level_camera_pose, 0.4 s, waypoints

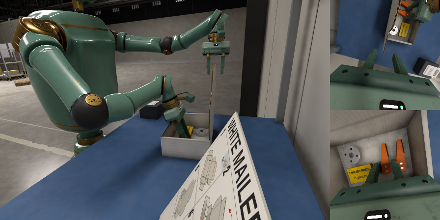R 57 332 653, 36 93 -11, -29 -1 -96, 35. L 210 122 822, -8 97 -23, -96 -1 29, 44. Base. Camera 377, -2 33 94, 100 6 0
R514583413536593489471499404035 L553530456492597477404499529044 B500500500

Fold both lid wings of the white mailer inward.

R515557412536593494481501402035
